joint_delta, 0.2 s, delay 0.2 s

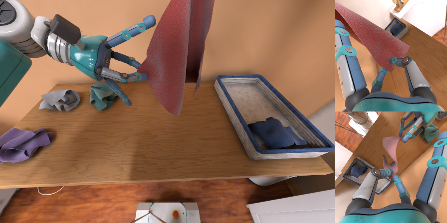R joints 109 46 -88 105 114 -69 76, 405 -56 377, 1 18 -98, 100 1 1, 0, tips 0 -3 121, 98 0 107, 0 7 122, -98 0 107. L joints 16 15 -14 106 -102 80 -145, 390 53 213, 1 -92 -40, -100 -1 1, 0, tips 0 4 121, 98 0 107, 0 -9 123, -99 0 106. Torso joints 632. Base. Head 0 48. Camera 155 0 354, 67 0 -74, 0 -100 0

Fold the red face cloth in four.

R495512482526487519505500t500505497i500500500m500491495r500500500 L548546482554448564604500t500494496i500500500m500511494r500500500 B500500500 E500500
